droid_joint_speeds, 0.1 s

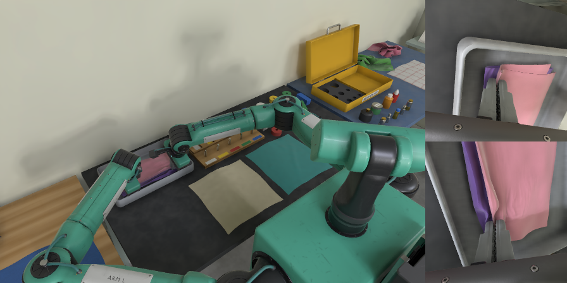R joints 90 8 -97 78 71 -75 -17, 699 55 880, 37 1 -93, 93 1 37, 2. L joints 84 46 -88 96 -112 74 -36, 696 250 880, 38 -1 -93, 93 1 38, 2. Torso joints 560. Base. Camera -89 434 1748, 61 -44 -65, -59 -81 0

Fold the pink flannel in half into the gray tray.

[0.00, 0.01, 0.00, 0.00, 0.02, -0.01, -0.02, 0.77, -0.01, -0.01, 0.01, -0.03, 0.03, -0.01, -0.03, 0.76, 0.000, 0.000, 0.000, 0.00]
